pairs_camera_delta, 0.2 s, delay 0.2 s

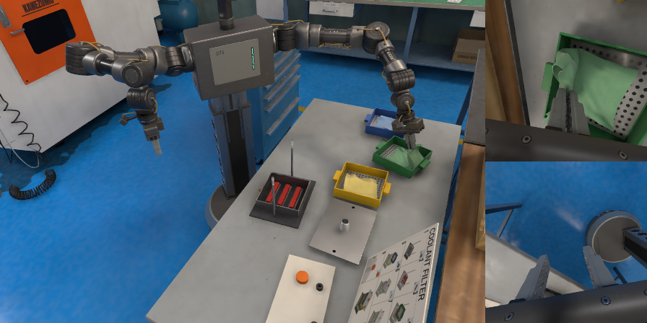R -317 -52 1278, 10 76 64, -31 -59 75, 49. L 706 -63 1433, 35 87 34, -57 -9 81, 4. Base. Camera 1041, -9 -76 -64

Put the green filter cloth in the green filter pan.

R: position x=+0 y=+0 z=+0 | L: position x=-13 y=-1 z=+27 rotation rx=-3.9 ry=+2.3 rz=-2.2 grip=+2 | base forward=+0 left=+0 turn_left=+0.0
